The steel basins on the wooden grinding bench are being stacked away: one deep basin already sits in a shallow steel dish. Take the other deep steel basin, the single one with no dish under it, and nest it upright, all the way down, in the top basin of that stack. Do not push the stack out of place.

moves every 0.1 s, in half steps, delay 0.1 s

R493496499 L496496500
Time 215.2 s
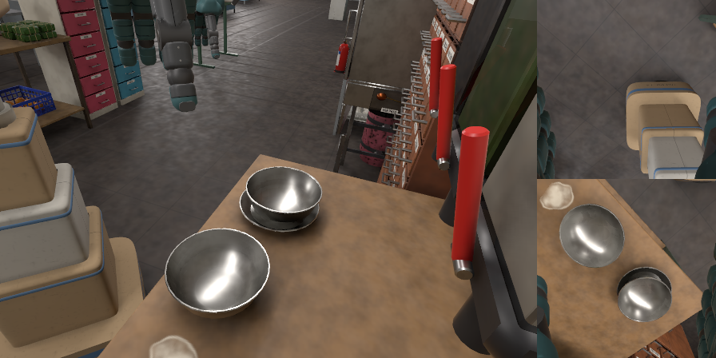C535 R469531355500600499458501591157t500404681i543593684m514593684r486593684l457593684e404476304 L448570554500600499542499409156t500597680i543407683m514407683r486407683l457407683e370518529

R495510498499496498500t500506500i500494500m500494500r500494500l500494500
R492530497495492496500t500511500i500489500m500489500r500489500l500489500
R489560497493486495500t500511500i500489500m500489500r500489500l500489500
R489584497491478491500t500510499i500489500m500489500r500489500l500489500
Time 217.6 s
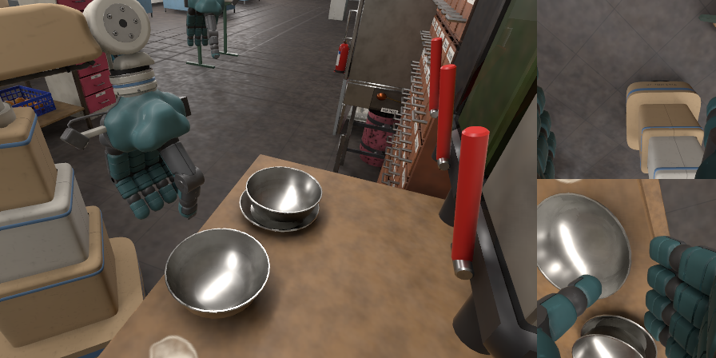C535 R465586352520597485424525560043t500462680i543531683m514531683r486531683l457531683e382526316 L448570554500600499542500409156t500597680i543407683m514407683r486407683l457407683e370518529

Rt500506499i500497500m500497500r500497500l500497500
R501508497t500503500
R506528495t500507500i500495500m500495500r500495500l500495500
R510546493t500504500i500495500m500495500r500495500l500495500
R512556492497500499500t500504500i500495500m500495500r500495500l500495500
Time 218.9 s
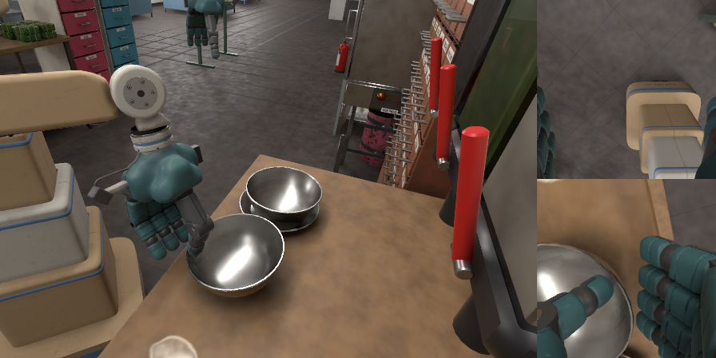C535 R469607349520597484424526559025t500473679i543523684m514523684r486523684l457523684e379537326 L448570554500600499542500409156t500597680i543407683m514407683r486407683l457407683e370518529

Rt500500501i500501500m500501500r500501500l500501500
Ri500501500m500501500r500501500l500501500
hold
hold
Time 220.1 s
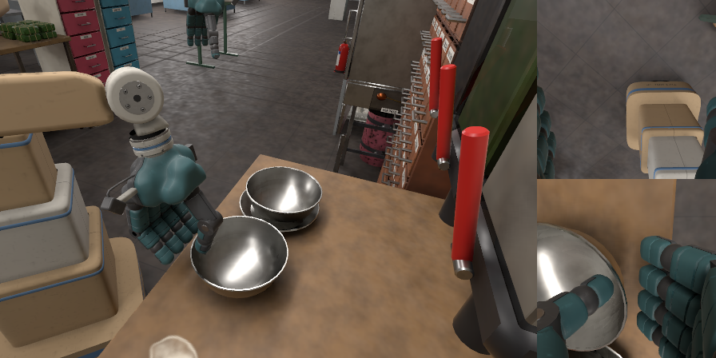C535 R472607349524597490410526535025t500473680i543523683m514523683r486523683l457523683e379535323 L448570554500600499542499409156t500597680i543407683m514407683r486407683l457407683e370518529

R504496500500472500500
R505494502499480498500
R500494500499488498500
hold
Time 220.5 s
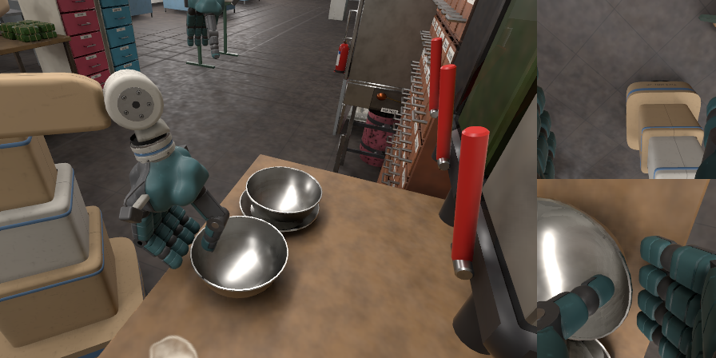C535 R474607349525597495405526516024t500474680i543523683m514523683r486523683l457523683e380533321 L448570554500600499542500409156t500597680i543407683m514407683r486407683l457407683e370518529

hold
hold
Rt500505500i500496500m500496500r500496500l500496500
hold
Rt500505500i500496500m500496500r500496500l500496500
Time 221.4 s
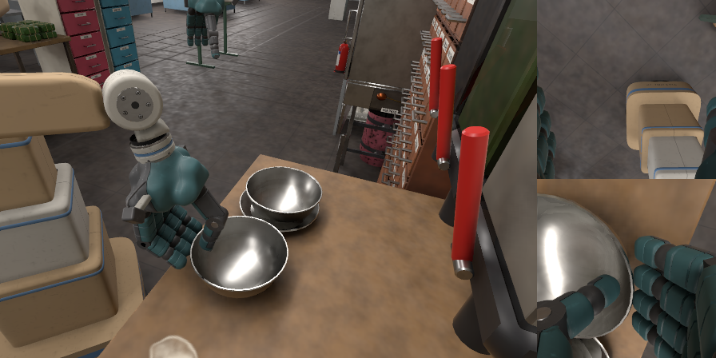C535 R474607349526596496404526514011t500480680i543517683m514517683r486517683l457517683e380533321 L448570554500600499542500409156t500597680i543407683m514407683r486407683l457407683e370518529

Rt500505500i500496500m500496500r500496500l500496500
Rt500505500i500496500m500496500r500496500l500496500
Rt500505500i500496500m500496500r500496500l500496500
Rt500505500i500496500m500496500r500496500l500496500
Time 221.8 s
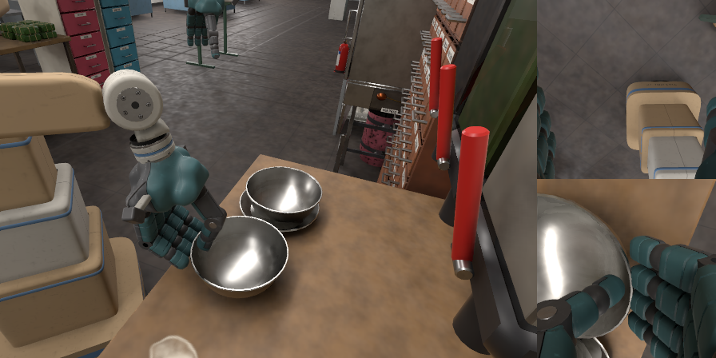C535 R474607349526596496404526514001t500486680i543512683m514512683r486512683l457512683e380533321 L448570554500600499542500409156t500597680i543407683m514407683r486407683l457407683e370518529

Ri500496500m500496500r500496500l500496500
Rt500503499i500499500m500499500r500499500l500499500
Rt500508496i500498499m500498499r500498499l500498499
Rt500513493i500496498m500496498r500496498l500496498
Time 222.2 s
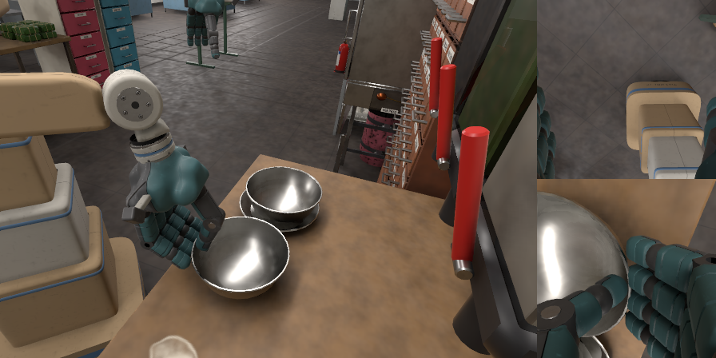C535 R474607349526596496404526514000t500488680i543510684m514510684r486510684l457510684e380533321 L448570554500600499542500409156t500597680i543407683m514407683r486407683l457407683e370518529

Rt500515492i500495497m500495497r500495497l500495497
Rt500515493i500494497m500494497r500494497l500494497
R496484502500496500500t500514494
R498462501500488500500m500494498
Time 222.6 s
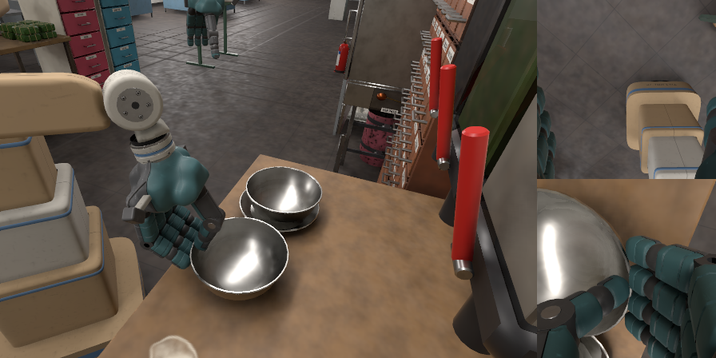C535 R474607349526597496404526513000t500489679i543510683m514510683r486510683l457510683e380533321 L448570554500600499542500409156t500597680i543407683m514407683r486407683l457407683e370518529

R503436505500478500500
R508412512500468500500t500515493i500494498r500494498l500494498
R518408527502464499500
R533420546502462499500t500517491i500493497m500493497r500493497l500493497
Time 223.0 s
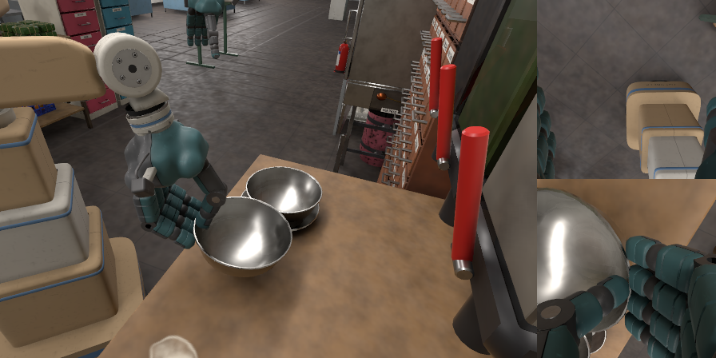C535 R477590352526597502404526492000t500489679i543510683m514510683r486510683l457510683e385522313 L448570554500600499542500409156t500597680i543407683m514407683r486407683l457407683e370518529

R546442564500462500500t500519491i500492497m500492497r500492497l500492497
R556466574500462500500t500520490m500491497r500491497
R559486580499462498500
R559500580501462497500
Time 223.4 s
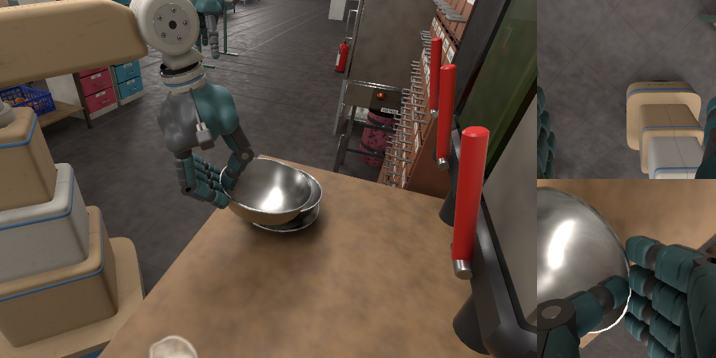C535 R487583365524597509409525468000t500490679i543509683m514509683r486509683l457509683e394524320 L448570554500600499542500409156t500597680i543407683m514407683r486407683l457407683e370518529

R552516570501464497500
R541534558501468497500
R525540539501474497500
R510536520501482497500
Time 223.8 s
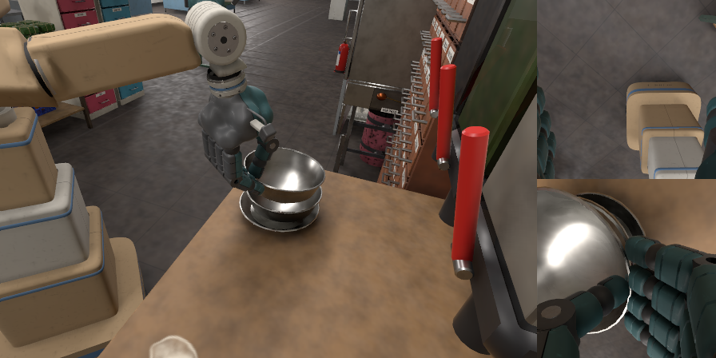C535 R498590381520597516421525444000t500490679i543509683m514509683r486509683l457509683e406532340 L448570554500600500542500409156t500597680i543407683m514407683r486407683l457407683e370519529

R500522504499490498500
R497506499
hold
hold
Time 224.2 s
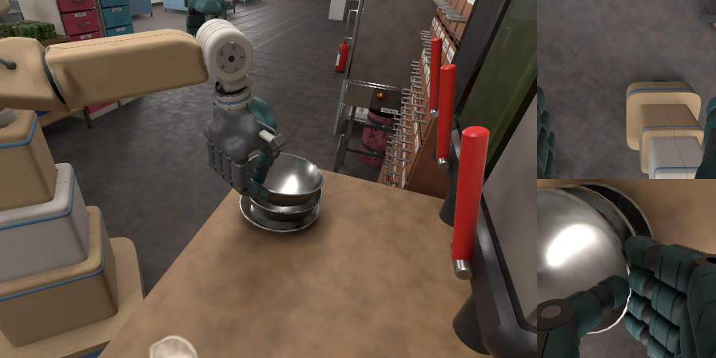C535 R499593381519597516424525440000t500490679i543509683m514509683r486509683l457509683e407533342 L448570554500600499542500409156t500597680i543407683m514407683r486407683l457407683e370519529

R496496500501500497500
R496500500
R497504499503500496500
R498506501503502494500
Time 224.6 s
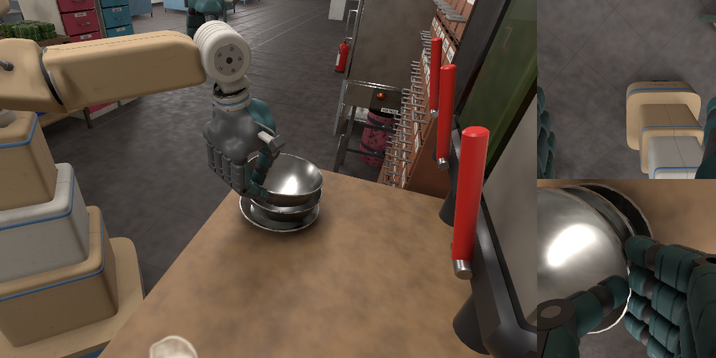C535 R499594381520596517425526440000t500490679i543509683m514509683r486509683l457509683e406533342 L448570554500600499542500409156t500597680i543407683m514407683r486407683l457407683e370519529

R496506500503502494500
R496506500503500494500
R498506501
R498506501503500496500
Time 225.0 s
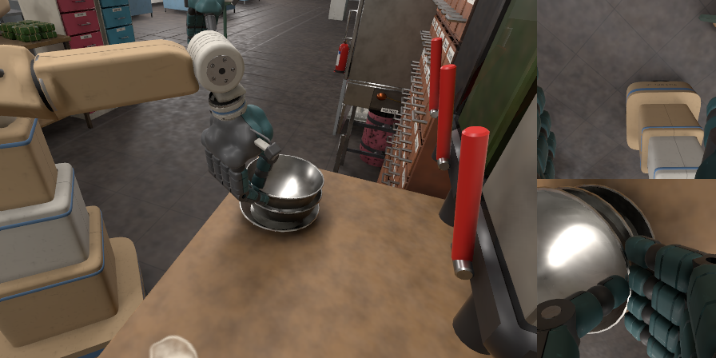C535 R499597381524595519425531441000t500490679i543509683m514509683r486509683l457509683e403535341 L448570554500600499542500409156t500597680i543407683m514407683r486407683l457407683e370519529

R496506502
R496506500
R496506500
R497506499
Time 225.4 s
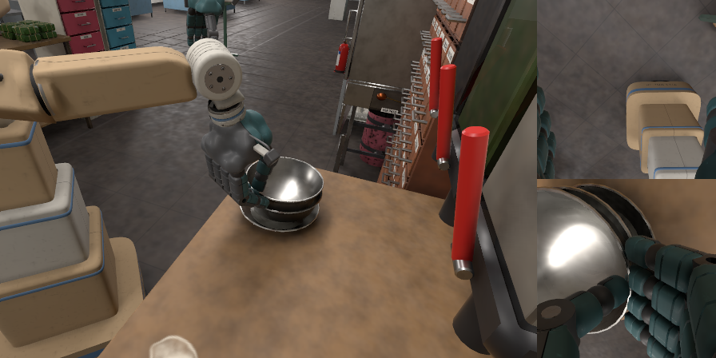C535 R499599381525595520426532441000t500490679i543509683m514509683r486509683l457509683e402535341 L448570554500600499542500409156t500597680i543407683m514407683r486407683l457407683e370519529

R496506502
R496506502
R496506502
R497506499
